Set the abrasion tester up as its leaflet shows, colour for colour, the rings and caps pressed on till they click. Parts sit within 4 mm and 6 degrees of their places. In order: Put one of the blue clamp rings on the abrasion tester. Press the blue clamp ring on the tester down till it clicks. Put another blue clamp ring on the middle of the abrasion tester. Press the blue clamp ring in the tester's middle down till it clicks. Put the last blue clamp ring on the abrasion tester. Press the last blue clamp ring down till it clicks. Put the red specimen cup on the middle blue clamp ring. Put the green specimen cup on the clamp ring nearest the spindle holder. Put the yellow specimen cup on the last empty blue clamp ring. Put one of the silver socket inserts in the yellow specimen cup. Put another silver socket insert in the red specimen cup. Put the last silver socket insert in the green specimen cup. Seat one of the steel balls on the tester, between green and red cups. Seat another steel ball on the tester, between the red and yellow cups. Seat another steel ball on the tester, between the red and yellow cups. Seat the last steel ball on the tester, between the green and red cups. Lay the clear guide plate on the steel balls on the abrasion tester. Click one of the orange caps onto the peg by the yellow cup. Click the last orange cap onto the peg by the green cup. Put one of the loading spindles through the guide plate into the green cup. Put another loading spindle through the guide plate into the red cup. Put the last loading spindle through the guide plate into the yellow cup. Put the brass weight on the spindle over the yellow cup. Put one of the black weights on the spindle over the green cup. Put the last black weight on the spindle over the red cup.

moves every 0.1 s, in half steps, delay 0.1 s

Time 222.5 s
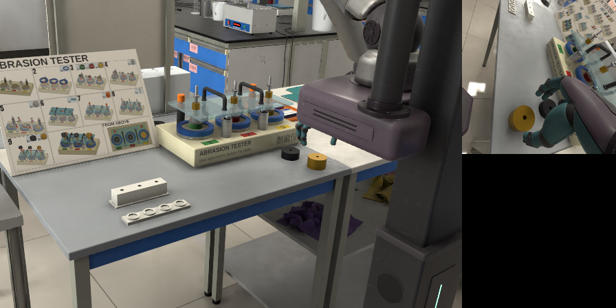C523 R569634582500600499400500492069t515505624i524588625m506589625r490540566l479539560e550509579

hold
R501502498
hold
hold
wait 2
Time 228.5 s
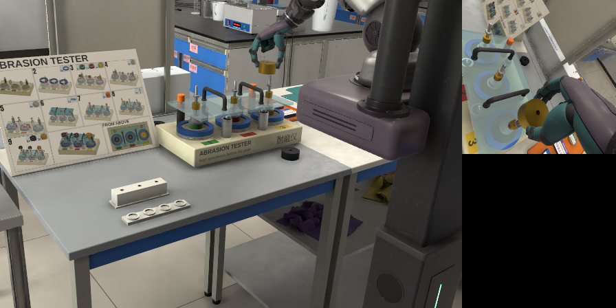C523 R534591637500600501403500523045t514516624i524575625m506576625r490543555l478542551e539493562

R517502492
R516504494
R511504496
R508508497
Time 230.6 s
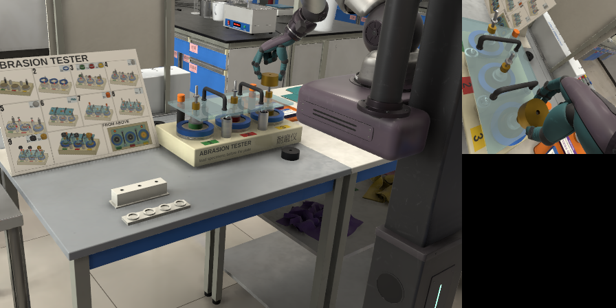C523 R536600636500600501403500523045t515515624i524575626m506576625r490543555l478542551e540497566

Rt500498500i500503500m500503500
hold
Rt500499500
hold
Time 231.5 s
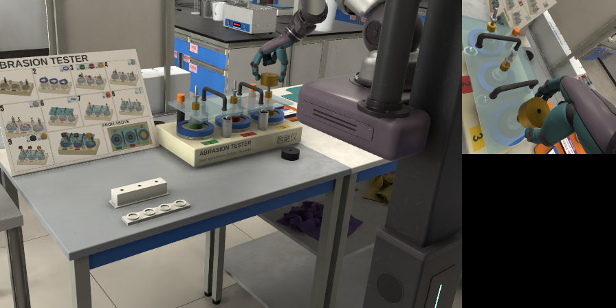C523 R536601636500600501403500523063t514508625i524586626m506586626r490541560l478540554e540498566

R502458494500498500500t501498500r500499505
R511444474500486500500l500501503
R521444450500472500500l501500502
R533468423500460500500
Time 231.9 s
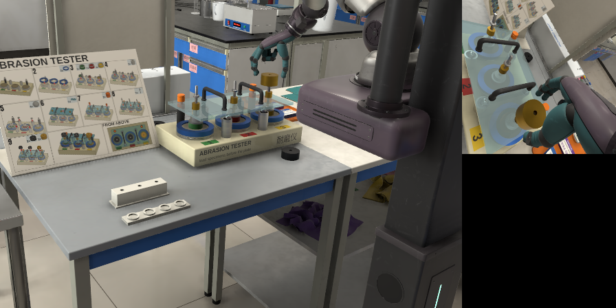C523 R537596635500600501402500520069t515505625i524589626m506589626r490540566l478539559e541493563

R542500403500454500500
R545528391498452499500
R546544387498450499500
R546558389498450499500e495510507
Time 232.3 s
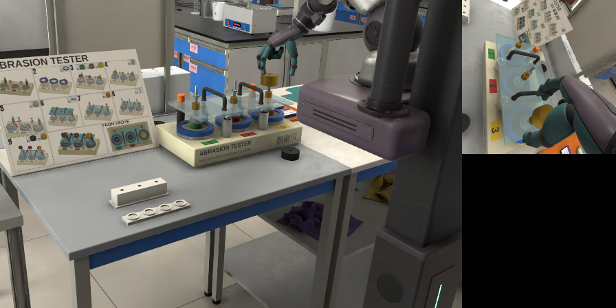C523 R542594623500600502400500500069t515505625i524589626m506589626r490540566l479539560e542490561

R542572396498448499500
R538588407498448499500
R531602422498450499500
R527612438498450499500
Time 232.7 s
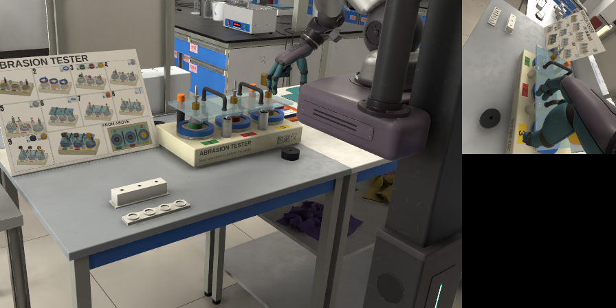C523 R549607605500600501405501470069t515505625i524589626m506589626r490540566l479539560e541495565

R522618453498450499500
R517618466498452499500
R512612477500456500500
R506596485499464502500
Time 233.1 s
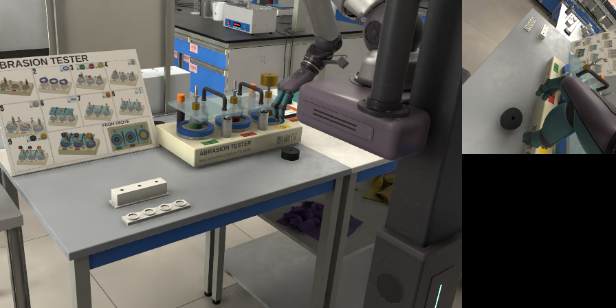C523 R552625598501600500416501446069t515505625i524589626m506589626r490540566l479539560e539508572

R504578491499470502500
R502552494
R502528496500490500500
hold
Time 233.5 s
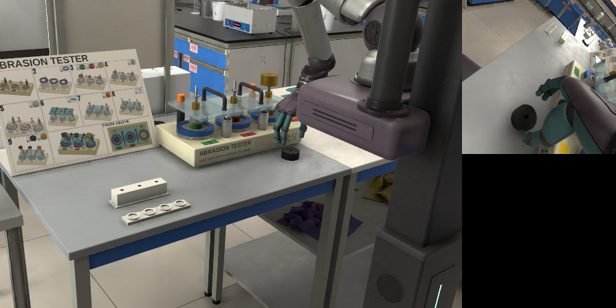C523 R552636597500600500425500434069t515505625i524589626m506589626r490540566l479539560e539515575

hold
hold
R502516501t500504500i500496500m500495500
R502532501
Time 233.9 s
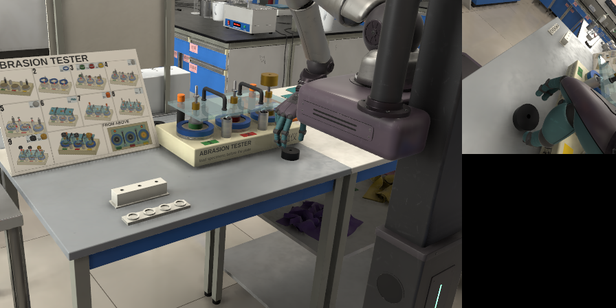C523 R552638597500600500426500433068t515505625i524588626m506588626r490540566l479539560e538517576

R502544501t500504500i500496500m500495500
R502544501502498501500t500504500i500496500m500495500
R502536501t500504500i500495500m500495500
R501528498t500504500m500495500
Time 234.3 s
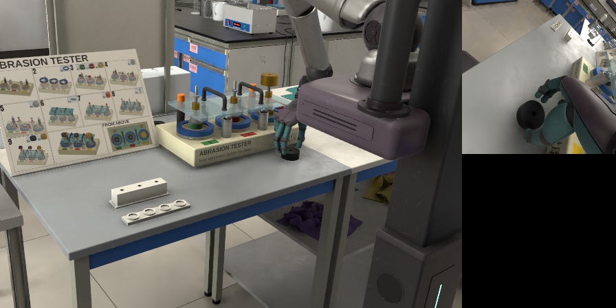C523 R552644597500600500426500433058t515510625i524583626m506582626r490540566l479539560e539521577

R501516498t500504500i500495500m500495500
R501508498500500500500t500504500i500495500m500495500
Rt500504500i500495500m500494500
Rt500499500i500495500m500500499
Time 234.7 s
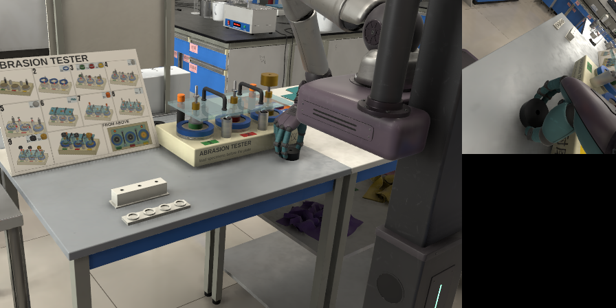C523 R552647597500600500426500432048t515513625i524576626m506576625r490540566l479539560e539524578

Rt500503500i500498500m500498499
Rt500512498i499495499m500494498r500500498l500501498
Rt501520497i499492499m500490498r500500497l500500497
Rt501521496i499491498m500490497l501500497
Rt501521496i499489498m500488497r500500497l501500497
Rr500500497
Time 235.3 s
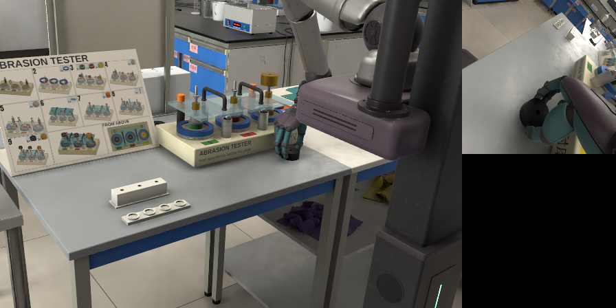C523 R552647597500600500426500432045t515516624i524576625m507575625r490540563l479539557e539524578

R503496499m499488497r500500497l500500498
R501482498500502500500r500500497l500500498
R501462498500504500500
R496430498500508500500r500501497l500501498
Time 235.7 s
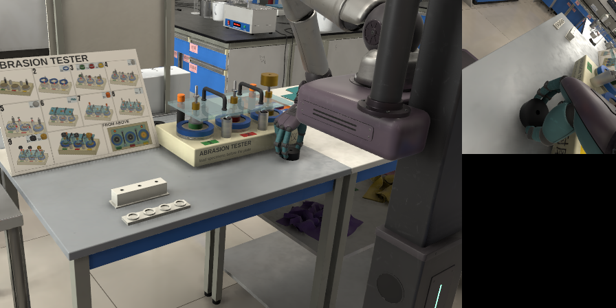C523 R552646597500600500426500433045t515516624i523575625m506575625r491540560l479539554e539522578

R492404499500512500500
R478380499500516500500
R464368502500518500500r499501499l500501499
R444368504500520500500
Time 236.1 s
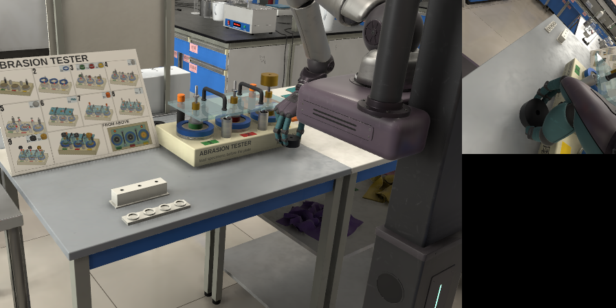C523 R551632597500600501422501438045t515516624i523575625m506575625r491541557l479540552e538509572

R426374505500522500500
R408386506500522500500r500501499l500501499
R395398507500522500500
R383414508499522502500
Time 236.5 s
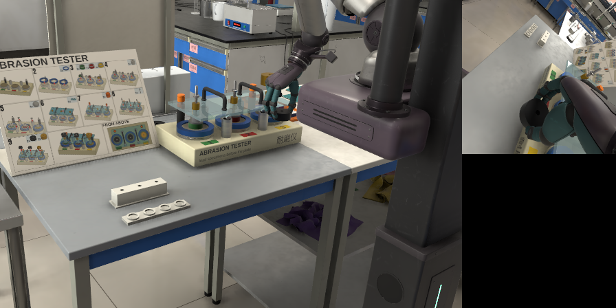C523 R539613598501600501415501447045t515516624i523575625m506575625r490542556l478542551e535496561

R374426509499522502500
R367438510499522502500
R363446511500522500500
R363450511500522500500
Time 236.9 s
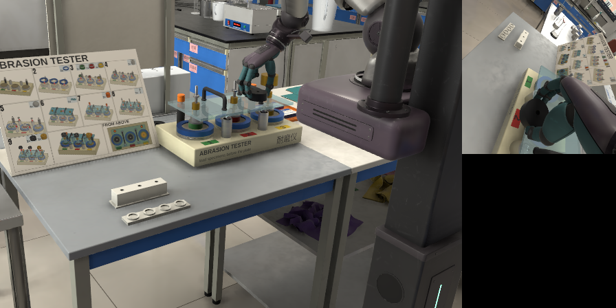C523 R520602600500600500410500457045t515516624i523575625m506575625r490542556l478542551e530490551

R363454511502522501500
R373456511501520503500
R386460507501518503500
R405466507501516503500
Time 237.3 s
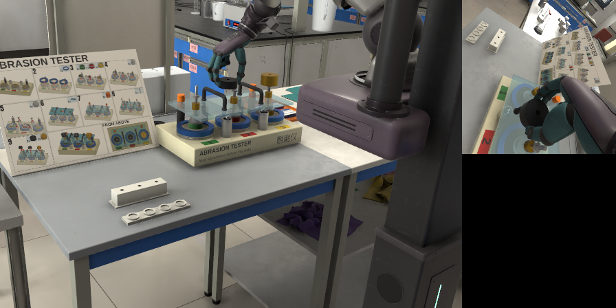C523 R501596602501600500406501466045t515516624i523575625m506575625r490542556l478542551e527489546

R428474506502512501500
R453482504
hold
hold
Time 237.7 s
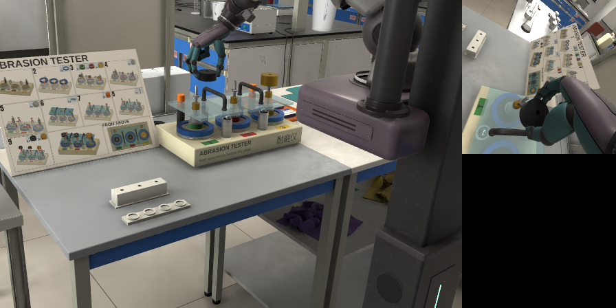C523 R487592603501600501404501473045t515516624i523575625m506575625r490542556l478542551e524490542

R500494500499502502500
R503496499
hold
hold
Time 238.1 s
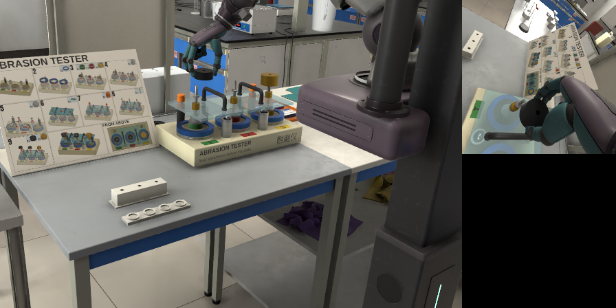C523 R486592603500600500403500474045t515516624i523575625m506575625r490542556l478542551e524490542

R502498496
R499498491
R497500488
R495500487
R495500487
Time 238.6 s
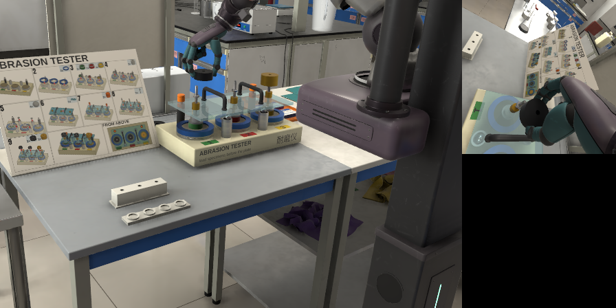C523 R486592602500600500403500474045t515516624i523575625m506575625r490542556l478542551e524490542

R495502487
R495502487
R495502487
R495500487
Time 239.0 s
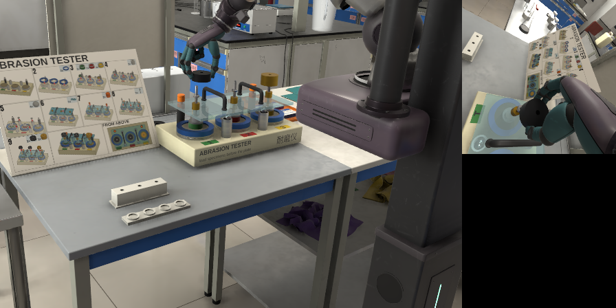C523 R485593600500600500403500474045t515516624i523575625m506575625r490542556l478542551e523490541

R495500487
R495500487
R495502487
R495502487
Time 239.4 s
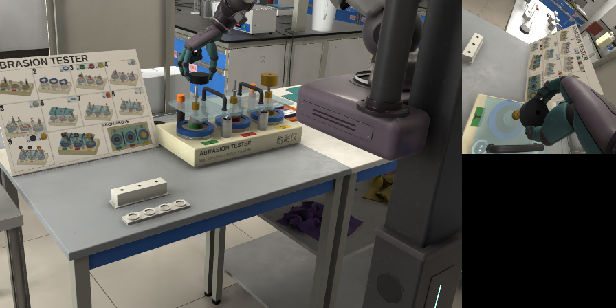C523 R483594598500600500403500474045t515516624i523575625m506575625r490542556l478542551e523489539

R495502487
R496504489
R499506493
R502510496
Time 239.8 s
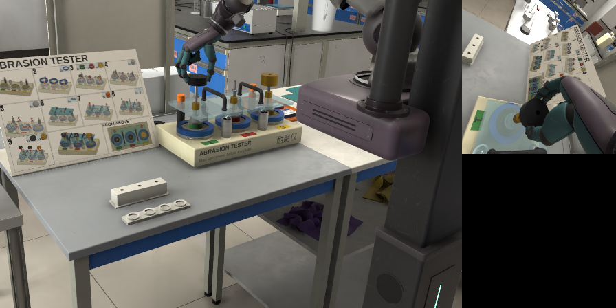C523 R482595597500600500403500474045t515516624i523575625m506575625r490542556l478542551e522489539

R503512499
R504512500
R504512500
R504512500
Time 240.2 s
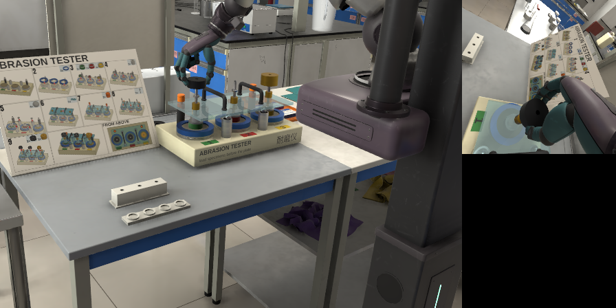C523 R482597596500600500403500474045t515516624i523575625m506575625r490542556l478542551e522490539

R504514500
R503512499
R503512499
R503512499t500521496m500489498r500501500
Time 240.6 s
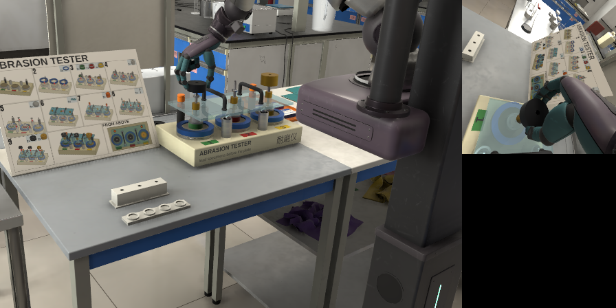C523 R482599596500600500403500474045t515516624i523575625m506575625r490542556l478542551e521492540

R504512500
R504512500
R504508500
hold
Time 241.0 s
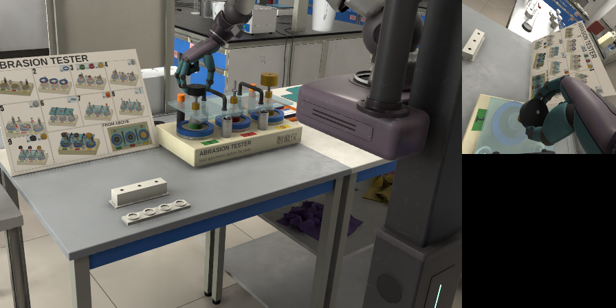C523 R482602596500600500403500474045t515516624i523575625m506575626r490543556l478542551e520493541

hold
hold
R503504497t501511499i500495500m500494499
R504506495t501500500i500500501m500499500
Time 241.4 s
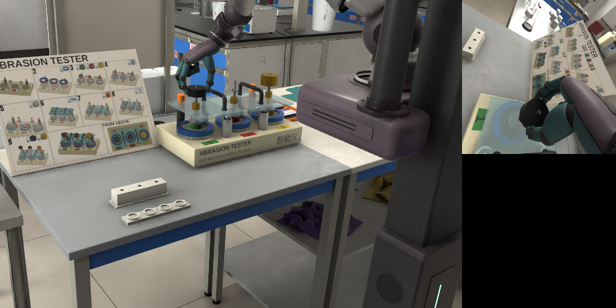C523 R482602596500600500403500474045t515516624i523575625m506575626r490543556l478542551e520493541

Rt500498500i500502500m500502500
Rt500498500i500503500m500503500
Ri500502499
hold
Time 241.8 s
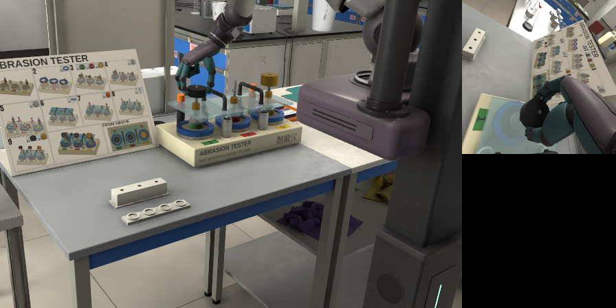C523 R482603596500600500403500474050t515513624i524578626m506578626r490543556l478542551e520494541

Rt500501500m500502500r500498502l500499501
Rm500501499r500499504l501498505
Rt500502500r500497505l500499504
Rr500499506l501498504
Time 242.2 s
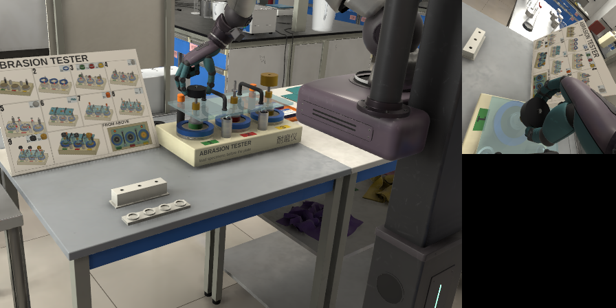C523 R482603596500600500403500474050t515514624i524578625m506579626r490541559l478540554e520494541

R504498500l501498503
Rr500501503l501499503
Rr500500502
hold
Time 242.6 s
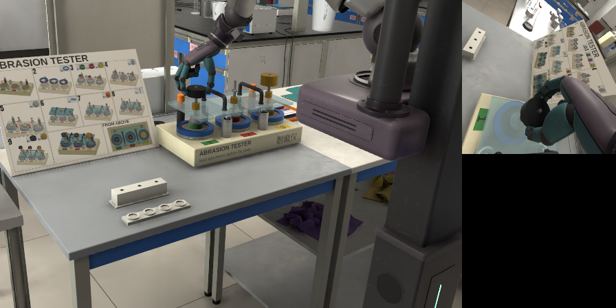C523 R482603596500600500403500474050t515514624i524579625m506579625r490541565l479539558e520494541

hold
R504496500t500490500i500510500m500510500l500500501
R504492500
R504476500t500492500r500500501
R502458501500502500500m500502500l500500501
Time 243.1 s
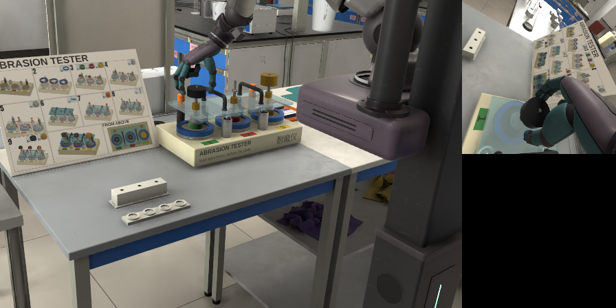C523 R482603596500600500403500474066t515506625i524587625m506588625r490540565l479539559e520494541

R489444515500512500500
R476442535500526500500
R456464562500538500500
R444494580500544500500
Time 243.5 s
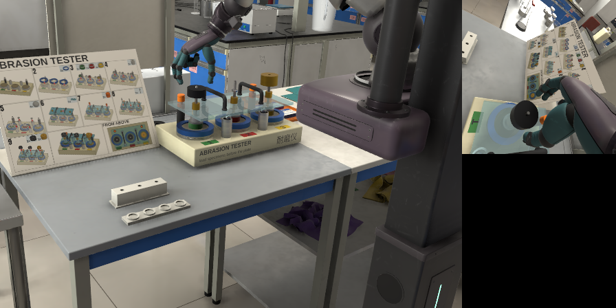C523 R479595600500600500401500484069t515505625i524588625m506589625r490540566l479539560e521491539

R434520592500546500500
R431534599500548500500
R429540600502548501500
R429544598502550501500
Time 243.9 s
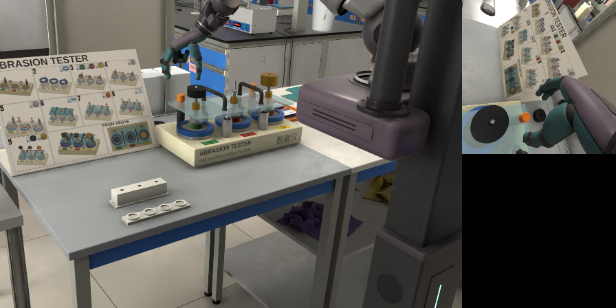C523 R470598613501600500400501506069t515505625i524588625m506589625r490540566l479539560e518497542

R433552595502550501500
R434562592501550503500
R439574585501548503500
R444586578503548503500
